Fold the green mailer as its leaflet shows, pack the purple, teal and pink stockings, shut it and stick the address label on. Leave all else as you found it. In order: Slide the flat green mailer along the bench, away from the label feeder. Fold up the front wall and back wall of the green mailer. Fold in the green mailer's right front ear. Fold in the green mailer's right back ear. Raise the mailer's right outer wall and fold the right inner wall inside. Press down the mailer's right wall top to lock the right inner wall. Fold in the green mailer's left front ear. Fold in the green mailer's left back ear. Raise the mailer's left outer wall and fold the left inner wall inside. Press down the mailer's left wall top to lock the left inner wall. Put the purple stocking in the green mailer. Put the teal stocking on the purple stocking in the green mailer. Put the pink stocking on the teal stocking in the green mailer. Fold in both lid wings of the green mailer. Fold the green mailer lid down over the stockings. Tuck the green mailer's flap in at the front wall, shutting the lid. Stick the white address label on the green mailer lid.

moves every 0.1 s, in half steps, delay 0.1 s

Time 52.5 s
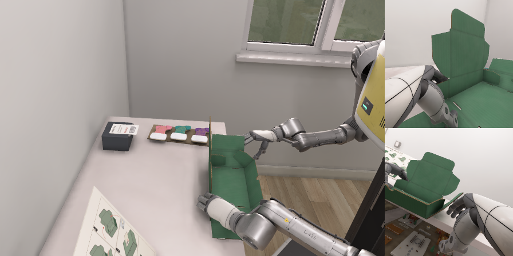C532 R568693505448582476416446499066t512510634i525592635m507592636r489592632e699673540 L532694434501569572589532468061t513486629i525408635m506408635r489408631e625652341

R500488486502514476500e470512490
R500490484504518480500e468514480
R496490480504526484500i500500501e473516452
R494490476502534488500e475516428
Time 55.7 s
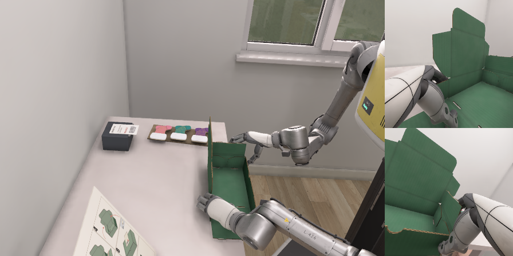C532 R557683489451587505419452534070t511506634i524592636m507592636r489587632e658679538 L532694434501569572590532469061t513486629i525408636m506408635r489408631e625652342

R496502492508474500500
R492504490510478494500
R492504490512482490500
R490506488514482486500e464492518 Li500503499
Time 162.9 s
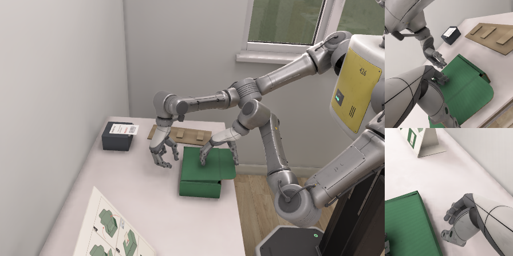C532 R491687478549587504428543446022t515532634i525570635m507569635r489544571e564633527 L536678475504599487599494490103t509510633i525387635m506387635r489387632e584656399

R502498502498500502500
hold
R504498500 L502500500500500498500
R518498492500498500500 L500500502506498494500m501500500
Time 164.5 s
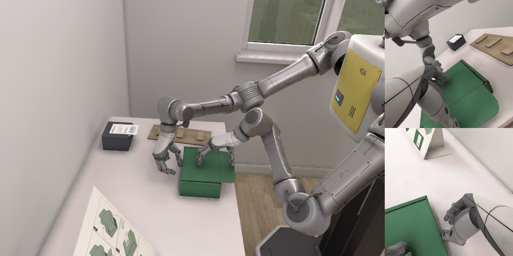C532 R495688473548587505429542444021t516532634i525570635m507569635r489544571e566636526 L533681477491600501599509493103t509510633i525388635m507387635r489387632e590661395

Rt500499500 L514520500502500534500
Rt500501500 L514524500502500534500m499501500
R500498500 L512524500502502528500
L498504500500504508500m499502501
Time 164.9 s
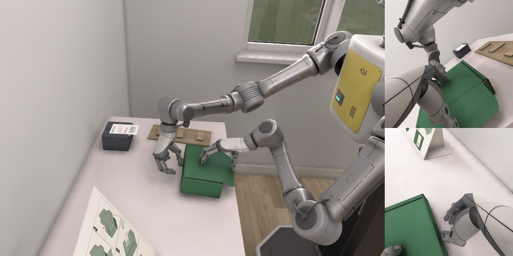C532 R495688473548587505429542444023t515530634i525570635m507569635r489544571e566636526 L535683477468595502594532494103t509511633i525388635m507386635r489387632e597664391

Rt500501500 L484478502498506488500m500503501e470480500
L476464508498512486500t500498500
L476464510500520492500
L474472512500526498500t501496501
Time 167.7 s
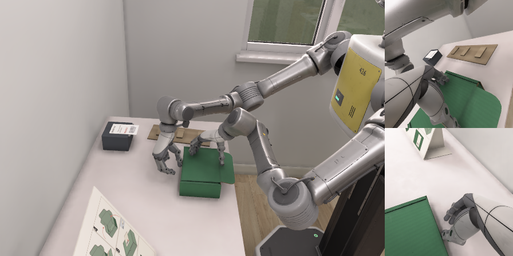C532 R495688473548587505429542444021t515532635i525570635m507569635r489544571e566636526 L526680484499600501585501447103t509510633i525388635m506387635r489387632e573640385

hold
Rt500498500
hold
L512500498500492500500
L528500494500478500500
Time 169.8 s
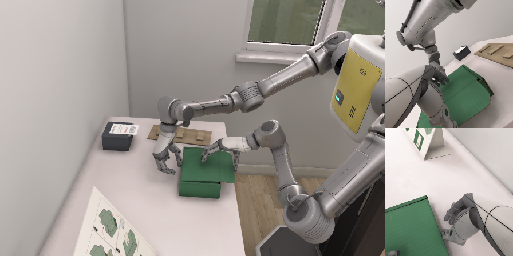C532 R495687473548588505429542444019t516534634i525570635m507569635r489544571e566636526 L535682477467594503594533492103t508518630i525388635m506387635r489387632e587656387

Rt499495501 Lt501488504
Rt499494501 L496498500t502486505
Lt502483505
Rt499493501 Lt502482506
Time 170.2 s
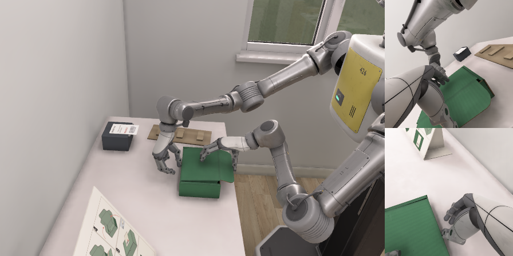C532 R495687473548587505429542444018t516535634i525570635m507569635r489544571e565635526 L535681477467594503594533492103t508519630i525388635m506387635r489387632e586655387

Rt499492501 Lt503481506
Rt498491501 L492496500500502504500t503481506
Rt498490501 L480494500500502508500t503480506
Rt498489502 L472490500502506510500t503479506
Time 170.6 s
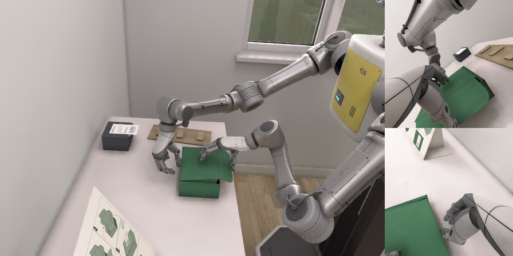C532 R494687473548588505429542444017t516536633i525570635m507569635r489544571e565635526 L534681478465594503593535491103t508515631i525388635m506387635r489387632e586655387

Rt498488502 L470486504502514508500
Rt498488502 L478486506500514504500t502484504
Rt498489502 L490492504500508502500
L498496502t501494501
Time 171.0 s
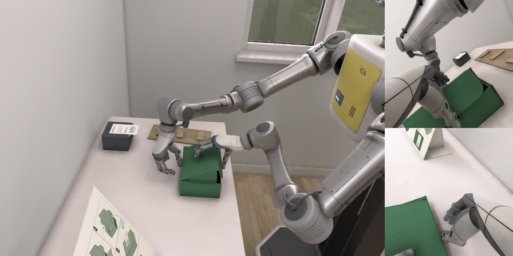C532 R495688473548587505429542444024t515530634i525570635m507569635r489544571e566636526 L529679478462592506591539484096t510501636i525388635m506387635r489387632e584652384

Lt500497501
Rt499495501 Lt500499500
Lt500501500
Rt500497500 L498496504500506498500t500501500
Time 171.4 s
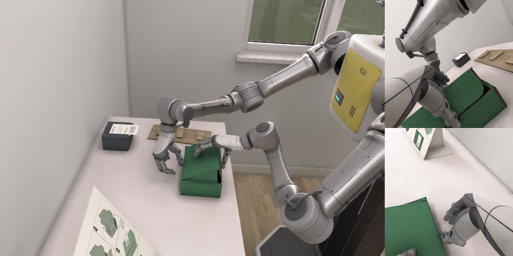C532 R495688473548588505429542444026t515527635i525570635m507569635r489544571e566636526 L528679479462592507591539484099t510503635i525388635m506387635r489387632e584652384

Rt500498500 L496488512498518496500t500502500e478472484
Rt500499500 L494484518498530494500t500502499
Rt500499500 L490486518498534492500
Rt500500499 L486490514498532490500t500499500
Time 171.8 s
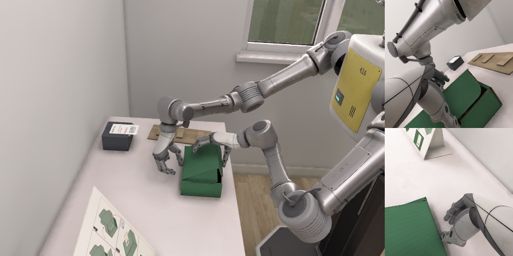C532 R495688473548588505429542444025t515528635i525570635m507569635r489544571e566636526 L528677481466593511589535470103t509509633i525388635m506387635r489387632e581647382

Rt500501500 L486494512496530490500
L488496510498526492500
L492496506t501495502
hold
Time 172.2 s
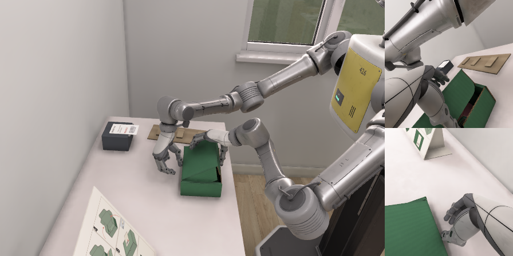C532 R495688473548587505429542444023t515530634i525570635m507569635r489544571e566636526 L525677484475596514583529453103t509512632i525388635m506387635r489387632e576639378

Rt500499500 L500496502500502500500
Rt500499500 Lt501494502
Rt500499500
Rt500499500 L498496502t501494502
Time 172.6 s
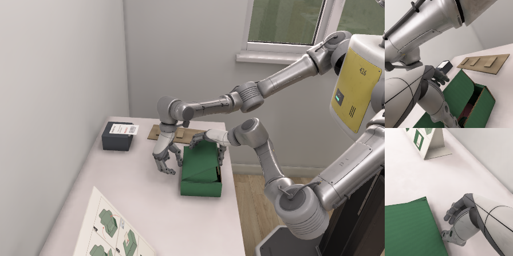C532 R495688473548587505429542444022t515531634i525570635m507569635r489544571e566636526 L525677484475596515583529452103t509511633i525388635m506387635r489387632e575638377

Rt500499500 L492496506498504496500
Rt500499500 L486498508494506492500
Rt500499500 L488502508492504488500e470468512
L496504506492502486500e470468514
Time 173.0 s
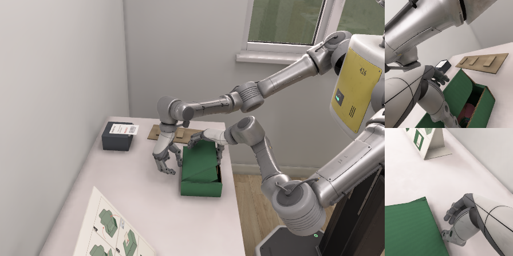C532 R495688473548587505429542444021t516532634i525570635m507569635r489544571e566636526 L523677485480597512583523449103t509510633i525388635m506387635r489387632e572634379

L502506504490500484500
L506506504490500484500
Rt500498501 L508506504490502486500t501495501i500502501
L508508502492502488500
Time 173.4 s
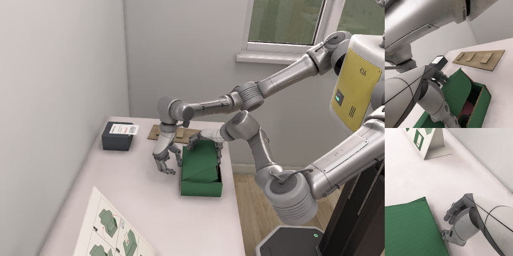C532 R495688473548587505429542444021t516532634i525570635m507569635r489544571e566636526 L524678485489599507585513449103t509509633i524384633m506387635r489387632e568631381

L506510502i501507502
Lt500498501i501507503
Li502508503
Li502509503
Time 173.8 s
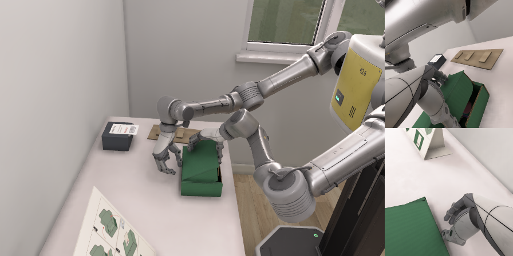C532 R495688473548587505429542444021t516532634i525570635m507569635r489544571e566636526 L524678485491599506585511448103t509509633i524384633m506386635r489387632e567629382

Rt499497500 Li502509503m501502501
L504512504i502510503
Rt499497501 L504518508498502498500i502510503m501502500
L506522508i502511503
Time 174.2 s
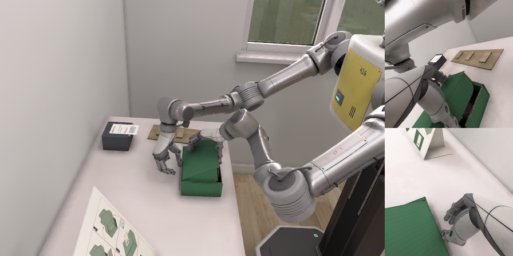C532 R495688473548587505429542444021t516532634i525570635m507569635r489544571e566636526 L524679486489599506585512449103t509511633i524385634m506387635r489387632e567631382

Rt499497501 L506524506498502496500m501502500
L504522504t501494502i503511503
Rt499496500 Lt501493502i503512504
Lt501492502i503514504
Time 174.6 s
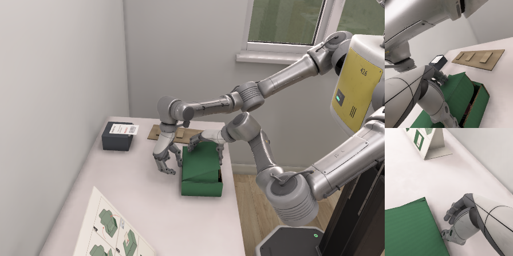C532 R495688473548588505429542444021t516532634i525570635m507569635r489544571e566636526 L524680486487599508585515450103t509512632i524385634m506386635r489387632e569633382

Li503516504m502503501
Lt501492502i503516504
L506518504496504496500t501492502i503516504
L510518502500504500500
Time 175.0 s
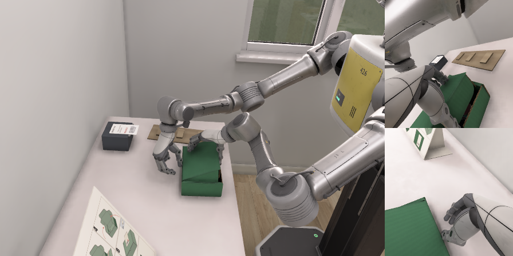C532 R495688473548587505429542444022t515532634i525570635m507569635r489544571e566636526 L524680486486599508585516450103t509510633i524387634m507387635r489387632e569633382

L510516504498504498500t501492502
Lt501492502
L510512504492504488500t501492502m500503501
L512512504492504484500i503516504
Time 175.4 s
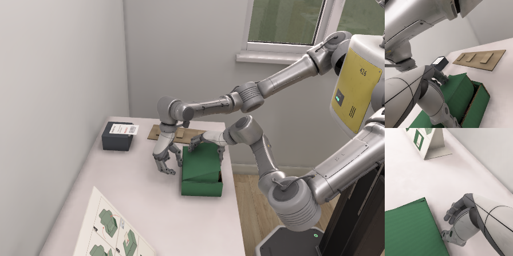C532 R495688473548587505429542444022t515531634i525570635m507569635r489544571e566636526 L525681486483598510585520451103t509509633i525386634m508387635r489387632e571636381

L516510506490504482500
L518508506488504480500m500505501
L516510506m499506501
Rt500499500
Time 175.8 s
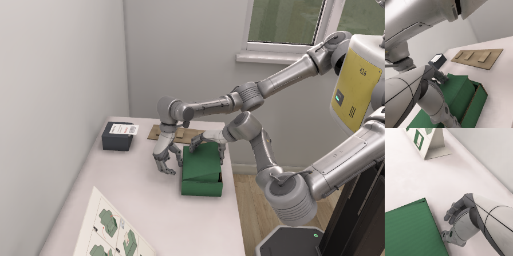C532 R495688473548587505429542444024t515529634i525570635m507569635r489544571e566636526 L526680486490599506586512451103t509507634i525385634m507384635r489387632e569633383

Rt500501500 L512512502494506490500t501495501m500508501
Lt501496501m500509502
Rt500502500 Li503517504m500509502
L506510502t500497500m500509501
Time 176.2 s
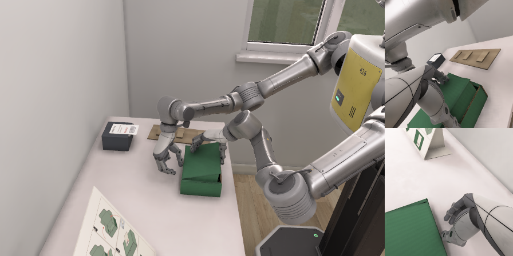C532 R495688473548587505429542444023t515530634i525570635m507569635r489544571e566636526 L527680487491599506586511450103t509508633i526387634m506385635r489387632e568633383

L508508504492496488500t500497500m500509501
L512506508490486484500t500497500
L514502514490478482500i501514503e480492542
L516502516490474480500e481494548
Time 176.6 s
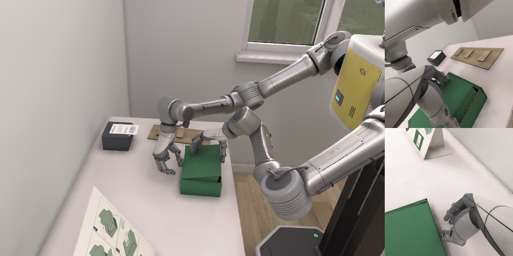C532 R495688473548587505429542444022t515531634i525570635m507569635r489544571e566636526 L528680488495600503590505457100t509506633i528392636m506388635r489387632e567632386

L514504510492482484500t499503500i499510502
L512506504t499504500i498509502
hold
Lt500501500i498509502
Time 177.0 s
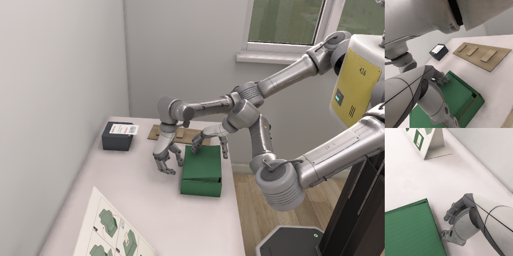C532 R495688473548587505429542444022t515531634i525570635m507569635r489544571e566636526 L529679489501600500594499467102t509509633i527393636m506388635r489387632e565632392

R502496504 L508508500498502496500m501506501
R490486538500502504500 L506488500500506500500i498508501
R479474576498506508500t500499500i500501500m500502500 L504466500502512504500m501505501
R485464596494510516500t500498500i500502500 L488458498504516512500i499502500m500498500
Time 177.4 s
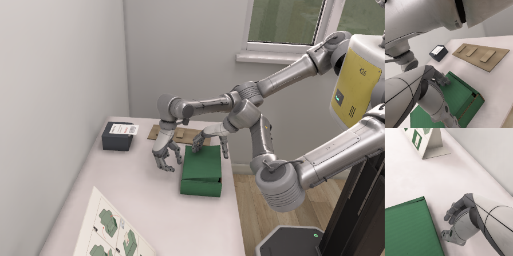C532 R493686478546588504427541445022t515531634i525570635m507569635r489544571e566636528 L529677489500600500593500464097t509510633i525400638m507393636r489387632e565632392

R501460600492512526500 L472466496508516518500i500490498m500495499
R511462594492512532500 L466478492510514522500i500487498m500495499
R511464586492512534500t500499500i500501500m500501500 L470492490512512522500
R503470574494514532500 L480518490508508516500i500496499m500498500e518514478
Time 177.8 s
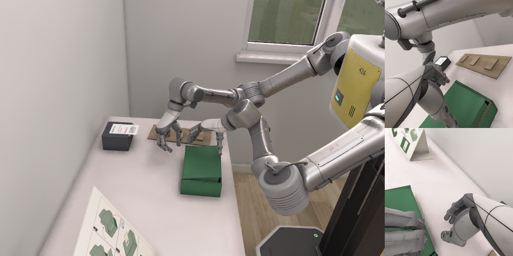C532 R492678498528596496416522450026t515529634i525572635m507571635r489544571e574645548 L522671489486599507588515455103t509510633i524389635m507389635r489387632e565629386

R491476564496516532500 L492544492e516520490
R479484552496518532500 L498546496
R470492542496520530500 L502536498
R464496532498520530500 L502520498
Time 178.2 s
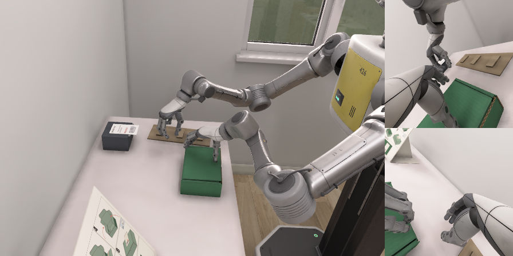C532 R488674511503600491408499461027t515529634i525572635m507572635r489544571e584652559 L520678488482598510586520453103t509511633i524388635m507387635r489387632e568633383

R460498526498520532500 L502508496500502500500t501496501i500501500m500501500r500501500
R458498524498522532500 L508488486500508498500t501493501i500504501m500505500r500504500
R456502525498522532500 L512472474498514496500t502490501i500507500m500508500r500508500
R456500523500522532500 L512464464496518494500t502490500i500509500m500510500r500510500
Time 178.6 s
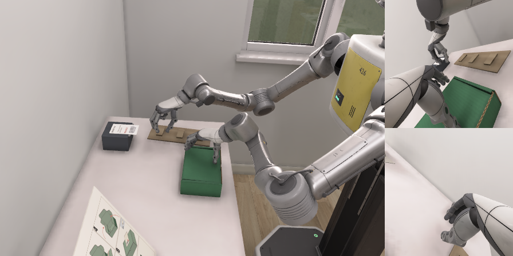C532 R478674518480597491405478476027t515529634i525572635m507572635r489544571e589657559 L521678486484598510584519449098t509505634i524391636m507391635r489390632e569632382

R458500520500522532500 L508466458494520492500t502490500i501510500m500510500r500510500
R458500522500522534500 L501474454494522492500t502490500i501510500m500511500r500510500
R456502523498522534500 L497480454494522492500t501495500i500510500m500511500r500510500
R456504523498522532500e504510458 L495486452494520494500t501495500i500504500m500505500r500504500e496434458
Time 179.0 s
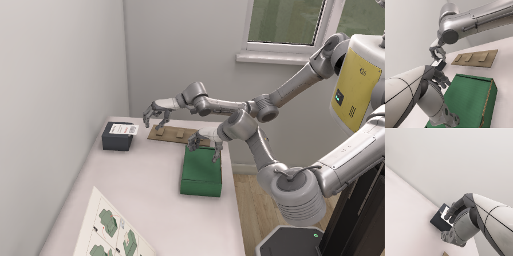C532 R466673524454589496412454493027t515529634i525572635m507572635r489544571e593662550 L522672475491599507575511435069t512492634i525406636m507406635r489405632e567618369

R458502520500520532500e496502466 L491490448492520494500t501496500i500504500m500505500r500505500e498434462
R472502512500512522500e494500476 L489492448492522494500i500504500e500438466
L489490448494520494500t500493500i500505500e500438472
L491490448494520494500t500499500i500501500
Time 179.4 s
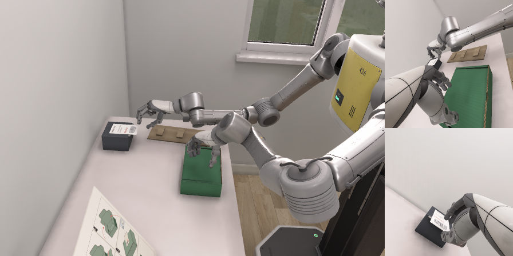C532 R459674527442581500419442501027t515529634i525572635m507572635r489544571e593663546 L520670464495600503564505423059t512487634i525411636m507411636r489410632e568605361

L491490448492520494500
L491492450492520494500
L491492450492520494500
L491492450494520494500
